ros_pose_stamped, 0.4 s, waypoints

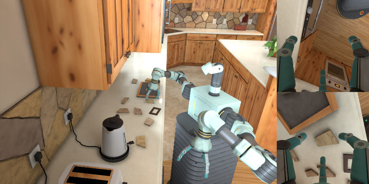R 196 -559 61, 10 -22 -97, -5 97 -23, 97, tips 0 -57 146, 48 28 146, -49 28 147. L 363 319 148, 17 5 -98, -89 -42 -18, 142, tips 0 82 147, 71 -41 147, -71 -41 147. Base. Camera 901 911 891, -33 -83 -44, -93 37 1
right_pose: {position: {x: 0.1960, y: -0.5591, z: 0.0608}, orientation: {x: -0.032, y: 0.992, z: -0.112, w: 0.049}}
right_gripper: {position: 0.0969}
right_thumb: {thumb_x: 0.0000, thumb_y: -0.0567, thumb_z: 0.1464}
right_index: {index_x: 0.0485, index_y: 0.0281, index_z: 0.1464}
right_middle: {middle_x: -0.0489, middle_y: 0.0284, middle_z: 0.1469}
left_pose: {position: {x: 0.3627, y: 0.3193, z: 0.1477}, orientation: {x: -0.842, y: 0.532, z: -0.060, w: 0.069}}
left_gripper: {position: 0.1421}
left_thumb: {thumb_x: 0.0000, thumb_y: 0.0820, thumb_z: 0.1466}
left_index: {index_x: 0.0711, index_y: -0.0410, index_z: 0.1466}
left_middle: {middle_x: -0.0711, middle_y: -0.0410, middle_z: 0.1465}
base: {forward: 0.0000, left: 0.0000, turn_left: 0.000}

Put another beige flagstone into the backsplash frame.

right_pose: {position: {x: 0.1951, y: -0.5572, z: 0.0212}, orientation: {x: -0.032, y: 0.999, z: -0.002, w: 0.000}}
right_gripper: {position: 0.0823}
right_thumb: {thumb_x: 0.0000, thumb_y: -0.0499, thumb_z: 0.1464}
right_index: {index_x: 0.0409, index_y: 0.0230, index_z: 0.1464}
right_middle: {middle_x: -0.0421, middle_y: 0.0244, middle_z: 0.1469}
left_pose: {position: {x: 0.3629, y: 0.3190, z: 0.1477}, orientation: {x: -0.842, y: 0.532, z: -0.060, w: 0.069}}
left_index: {index_x: 0.0711, index_y: -0.0410, index_z: 0.1465}
